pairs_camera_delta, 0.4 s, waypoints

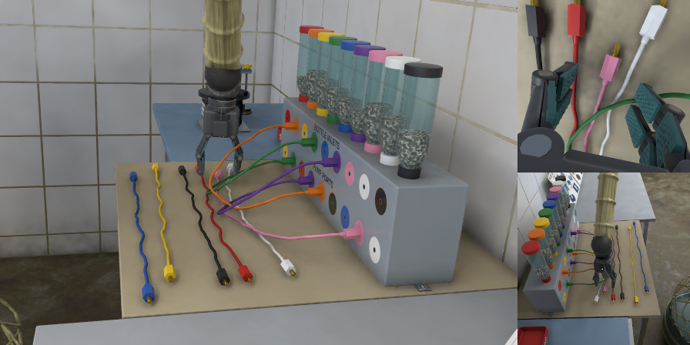R -95 -13 1479, -7 93 37, 100 5 6, 70. Base. Camera 503, 5 -95 -32

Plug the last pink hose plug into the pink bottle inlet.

position x=-3 y=+1 z=-1 rotation rx=-0.2 ry=+5.1 rz=+1.3 grip=-38 | base forward=+0 left=+0 turn_left=+0.0
